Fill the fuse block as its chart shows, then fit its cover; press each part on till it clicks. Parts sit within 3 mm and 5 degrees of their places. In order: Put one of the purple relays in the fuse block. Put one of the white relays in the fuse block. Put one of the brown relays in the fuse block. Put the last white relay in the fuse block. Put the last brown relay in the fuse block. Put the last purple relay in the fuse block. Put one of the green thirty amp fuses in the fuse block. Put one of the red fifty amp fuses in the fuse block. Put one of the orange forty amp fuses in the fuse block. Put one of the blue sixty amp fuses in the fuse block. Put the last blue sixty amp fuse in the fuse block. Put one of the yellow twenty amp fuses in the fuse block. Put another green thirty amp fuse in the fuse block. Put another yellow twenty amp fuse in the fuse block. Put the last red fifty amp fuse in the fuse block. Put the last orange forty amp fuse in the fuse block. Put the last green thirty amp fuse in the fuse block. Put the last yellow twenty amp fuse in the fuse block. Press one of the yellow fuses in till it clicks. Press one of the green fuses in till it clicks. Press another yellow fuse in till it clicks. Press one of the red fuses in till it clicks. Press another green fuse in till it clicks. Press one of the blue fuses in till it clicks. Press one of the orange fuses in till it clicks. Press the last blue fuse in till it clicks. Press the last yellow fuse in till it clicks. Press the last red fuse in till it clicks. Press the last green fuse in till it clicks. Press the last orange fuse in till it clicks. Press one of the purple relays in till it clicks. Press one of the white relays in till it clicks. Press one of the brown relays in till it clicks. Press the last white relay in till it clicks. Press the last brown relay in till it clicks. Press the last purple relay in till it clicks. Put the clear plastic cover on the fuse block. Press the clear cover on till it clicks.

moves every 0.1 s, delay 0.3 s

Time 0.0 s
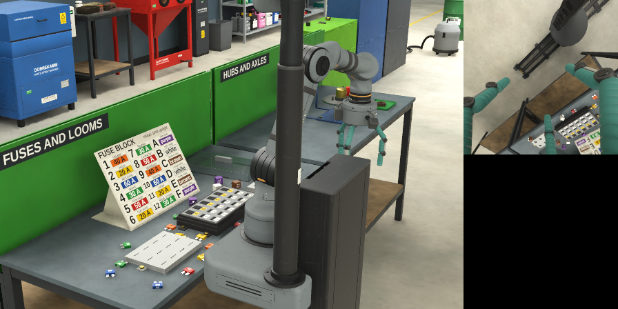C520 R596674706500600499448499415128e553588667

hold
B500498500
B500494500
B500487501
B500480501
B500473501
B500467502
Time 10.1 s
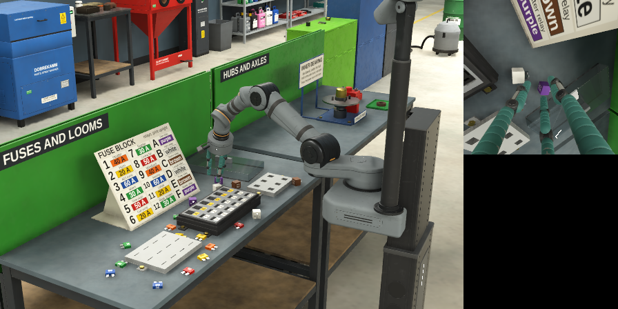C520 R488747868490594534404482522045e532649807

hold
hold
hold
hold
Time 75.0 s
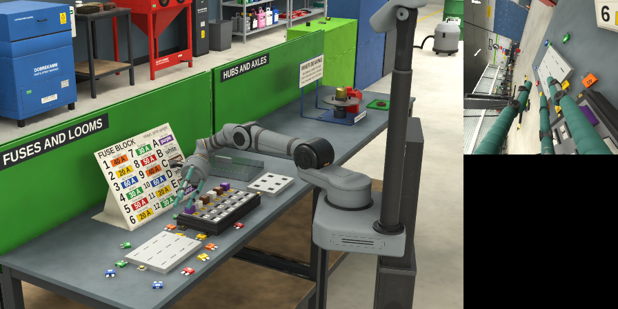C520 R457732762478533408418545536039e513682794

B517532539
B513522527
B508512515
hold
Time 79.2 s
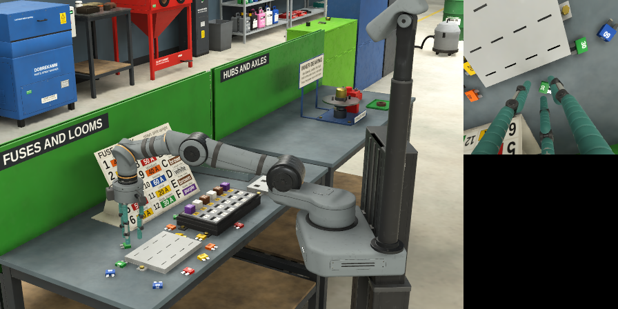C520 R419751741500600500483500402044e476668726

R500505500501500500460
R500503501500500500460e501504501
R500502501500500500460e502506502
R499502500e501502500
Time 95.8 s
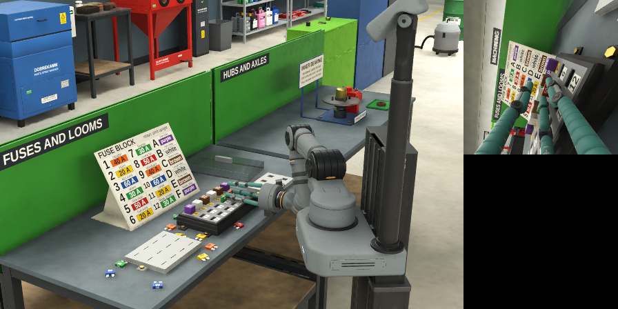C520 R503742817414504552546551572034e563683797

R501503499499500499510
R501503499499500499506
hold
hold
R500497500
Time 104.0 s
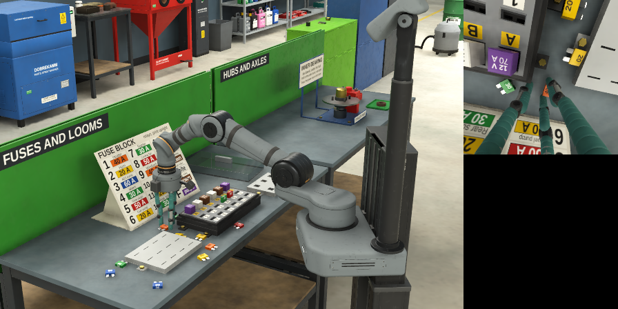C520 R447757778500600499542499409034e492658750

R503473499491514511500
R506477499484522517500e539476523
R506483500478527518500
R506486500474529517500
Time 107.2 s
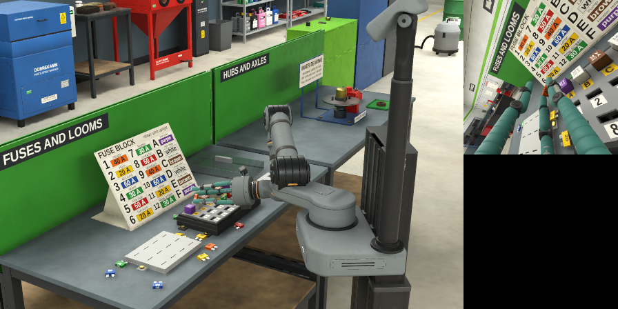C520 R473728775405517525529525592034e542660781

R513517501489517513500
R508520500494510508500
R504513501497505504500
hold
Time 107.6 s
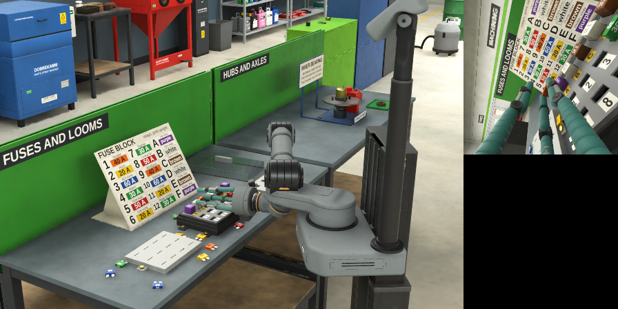C520 R478731776411507546543546577034e545674776

hold
R500500500
R500501501
R499505501
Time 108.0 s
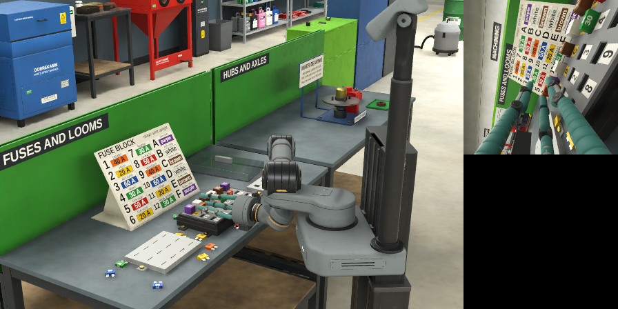C520 R479735776414505551546551573034e545685773

R498509501
R498511500
R499511499
R501510499
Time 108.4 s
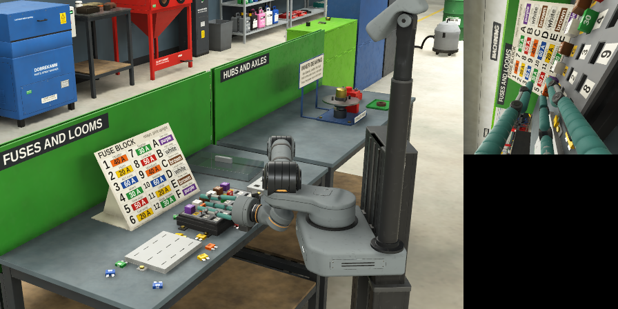C520 R479737776414504551546551573034e545685773

R501509499
R501506500499501500500
hold
hold
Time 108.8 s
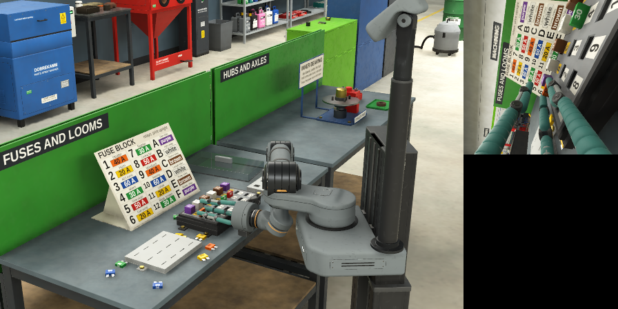C520 R479741776414504551545551573034e544690772

R501503500499500498510
R501503500499500499506
hold
R500500500500500499500
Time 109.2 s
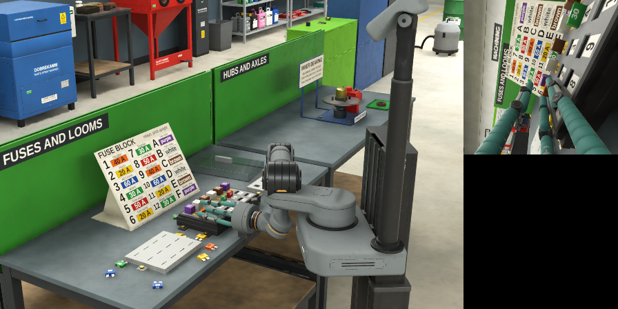C520 R479742776414503551545552572034e544691772

R500498500
R500492500
R500486500
R500483500
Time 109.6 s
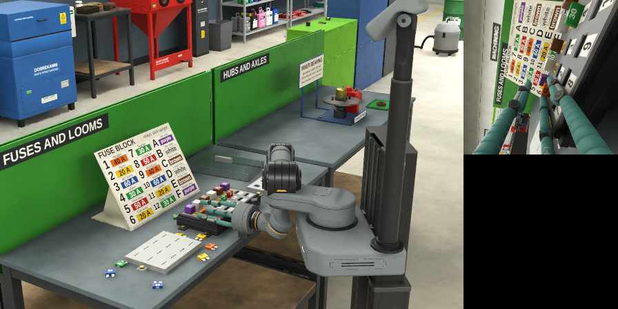C520 R479742776414504551546552572040e544692772

R498483495500498499500
R491488476500492493500
R484492456500486488505
R481494449502478484500e496434459
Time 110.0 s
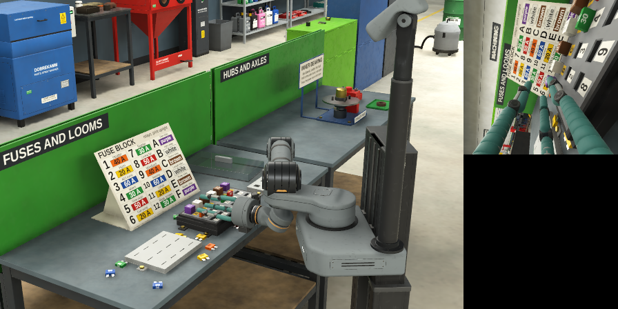C520 R479736776414505551546551572040e544686772

R482497449505472481500e490425456
R485500453508469481500e482434460
R486501456511467482500e474444458
R485502452516465483500
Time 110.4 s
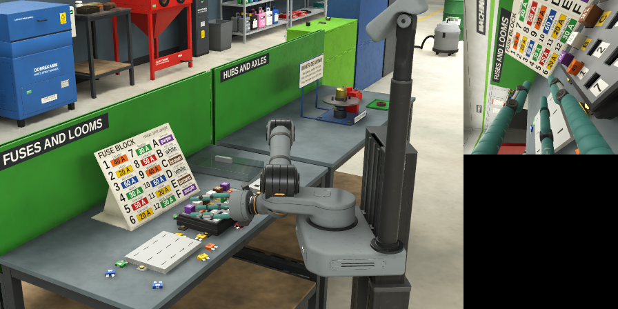C520 R472733757407521529535541584045e543669765

R483500448520465485500
R482501447523466486500
R483501447526467486500e467468421
R483501445528469485500
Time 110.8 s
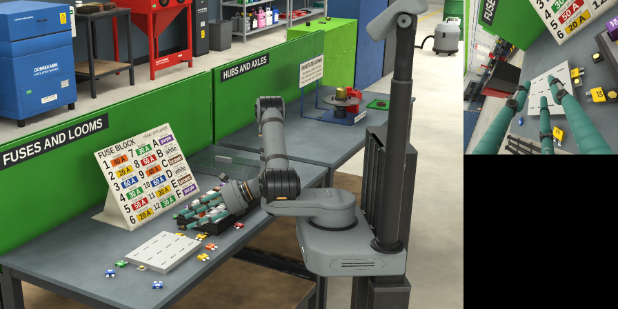C520 R466733736411544489497518598045e533644748

R484501443529472483500
R485503450525477482500
R486503457523480482500
R489503463519484483500
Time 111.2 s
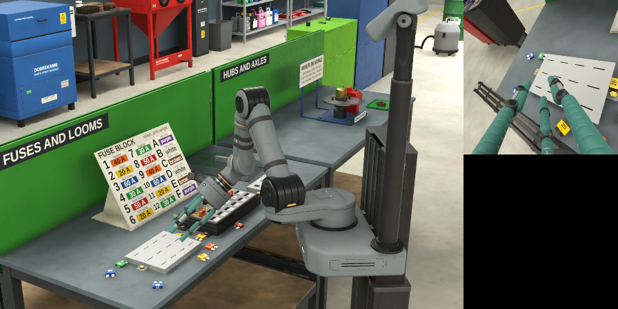C520 R459734713433570473451487586045e519629719

R491503470514488486500
R491504477510492488500
R492504478508493489500
R491506474508492487500
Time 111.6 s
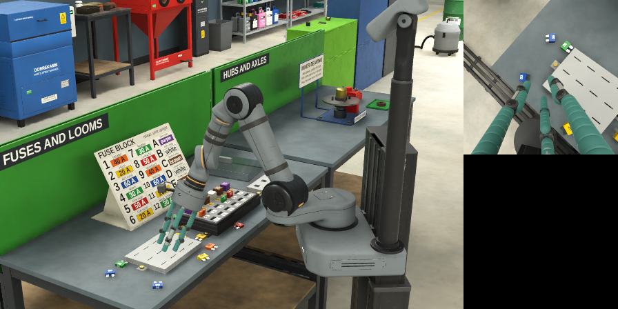C520 R453735694462591484424479562045e511620691

R490515466509491483500
R489523464510492481500
R491528474507495486500
R495526487503497494500
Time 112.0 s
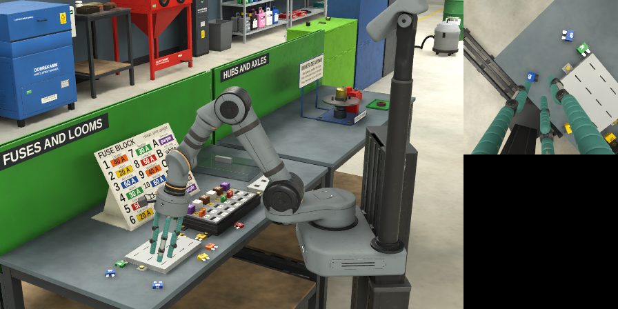C520 R450738684481598493414487550045e504621683

R499515497
R500504500
hold
R500500500500500500500
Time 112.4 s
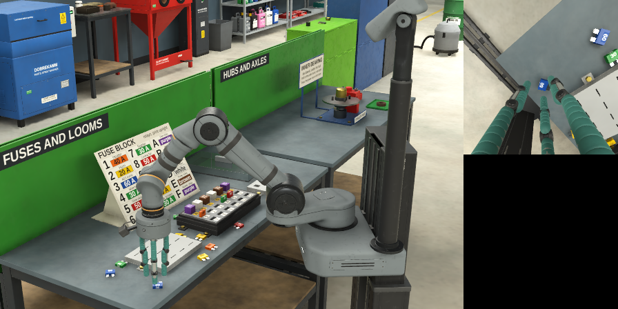C520 R447749675500600501409499542045e489632672

hold
hold
R503505498500501499500
R505510495
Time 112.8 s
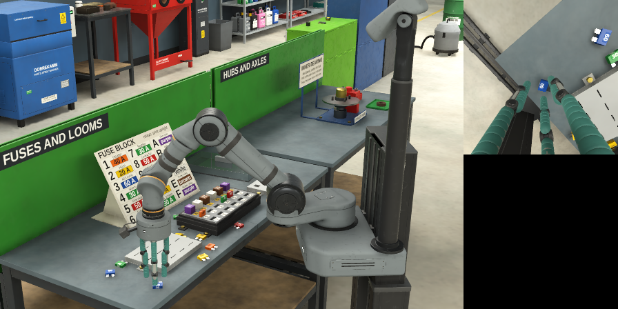C520 R446749675499600501409499542045e489633672

R504514495
R502515497501500499500
R501513500
R500509500500500500460
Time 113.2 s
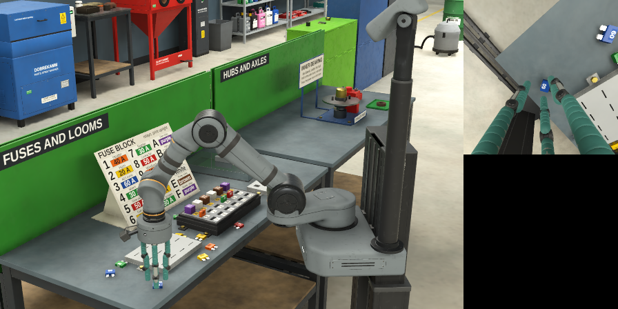C520 R448752673500600501410500543045e488634672

R500505500500501500460
R500503500500500500460
R500502500500500500461
hold
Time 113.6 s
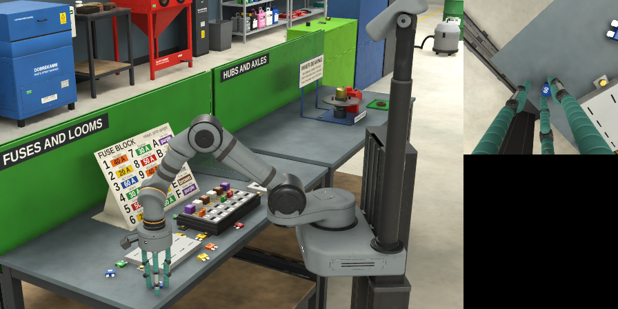C520 R448757673501600501410500543042e485637671

hold
hold
hold
R500488500
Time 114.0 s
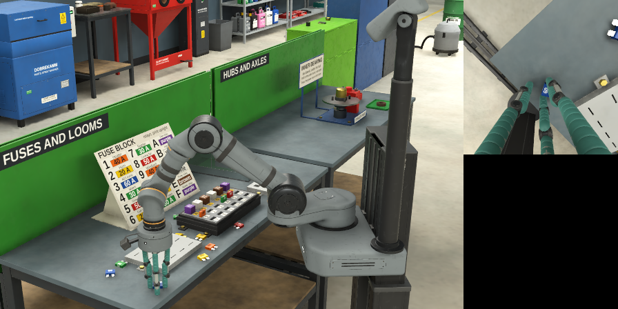C520 R448757673501600501410500544034e485638671

R501473502499500502500
R505457512497502507500
R509452523495505512500
R511463529493507514500
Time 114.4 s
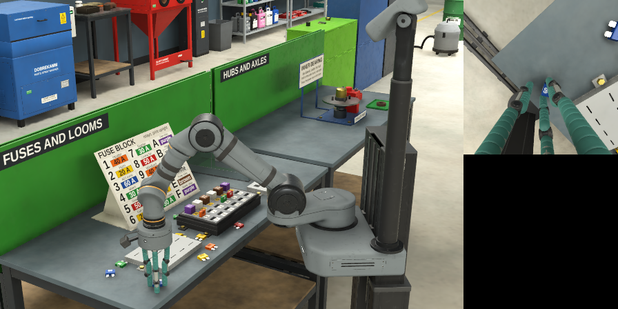C520 R448753673500600501410500543034e486637671

R510479530492508514500
R509487530492508513500
R511490530491508512500e523491524
R512493530490508511500e518497522
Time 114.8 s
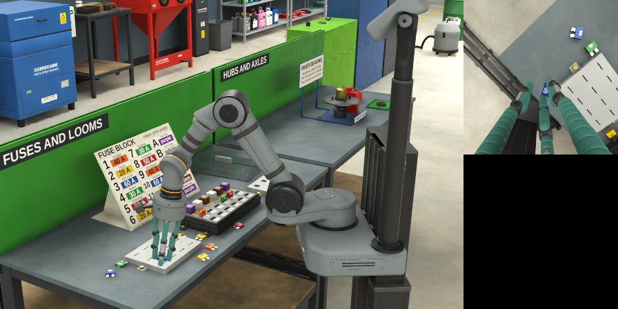C520 R452737682481598494415487551034e502622678

R510496528490508512500e513501522
R509497529490509512500
R513498540485513513500
R517498553479518516500e514518568
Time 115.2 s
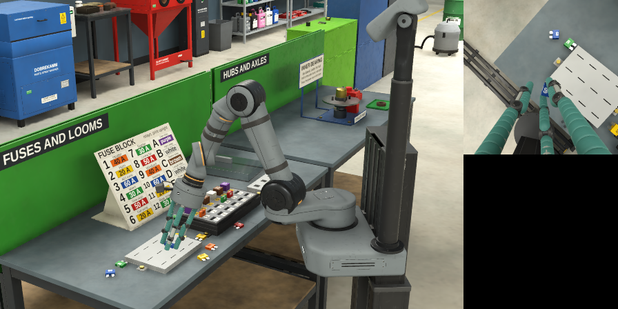C520 R456733695462591483425481564034e513617688

R519498563475523518500e521527584
R522498566473526517500e530532588
R522499565474529515500e537536577
R522499565475531514500
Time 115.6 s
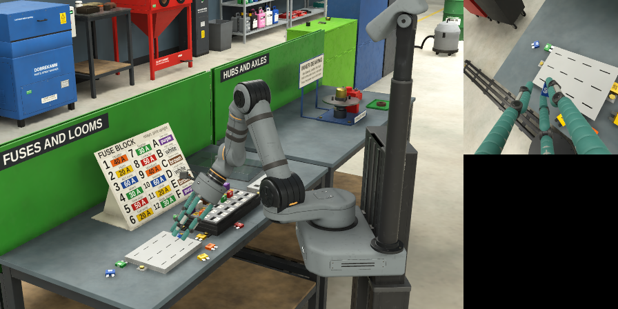C520 R462731714439574474447486583034e518621707

R522499564478533513500
R522499562481533513500
R521500559484533515500
R521501558488533516500
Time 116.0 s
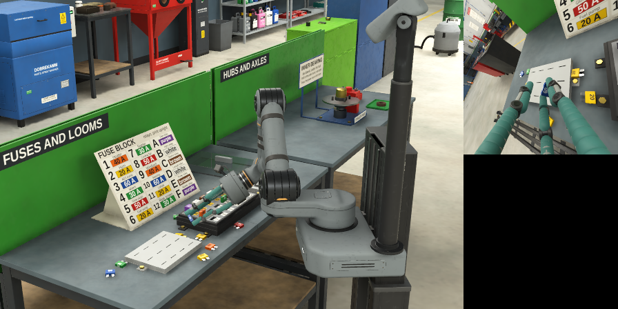C520 R471731742414548483488514598034e533635741

R520501557491532517500
R521502557494530518500
R521504557497524517500
R520507554500517514500
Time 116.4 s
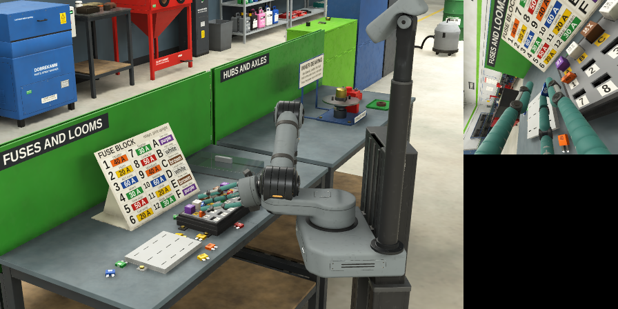C520 R481731768406527520529538588034e549650755

R515511541501510508500
R508513525500505503500
R502509510
R500504502500500500500
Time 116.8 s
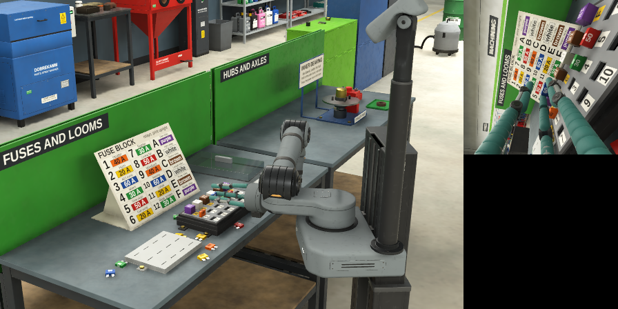C520 R490733792412506548544550574034e555668762

hold
hold
hold
hold
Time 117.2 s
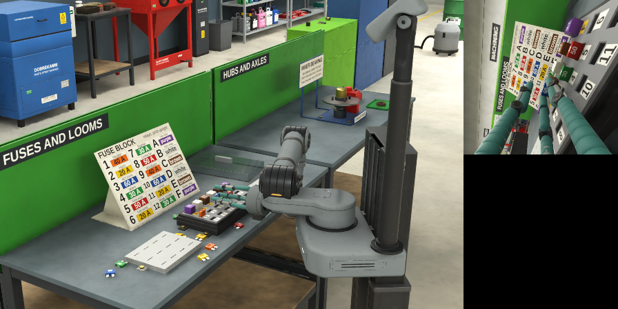C520 R491736796414505550545551573034e556674764

R499499500
R499499500
R499500499
hold
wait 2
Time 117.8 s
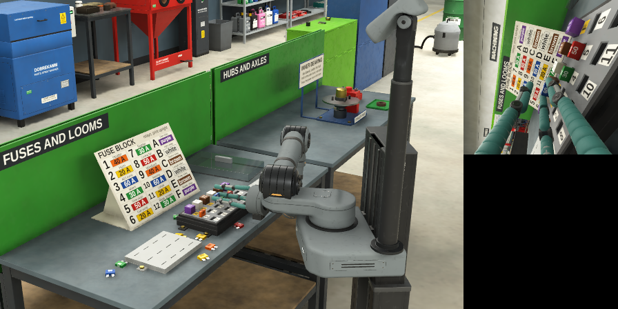C520 R491736796413505550545551573034e556674764

R500505500500501500500
R500510500500502501500
R500511500
R500510500
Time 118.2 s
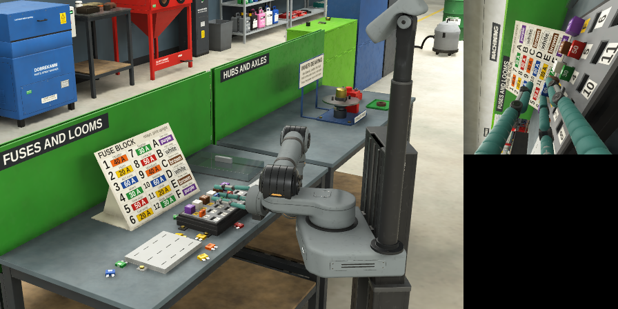C520 R491736796413505550545551573034e556674764

R501509500
R502508499
R501505499
hold
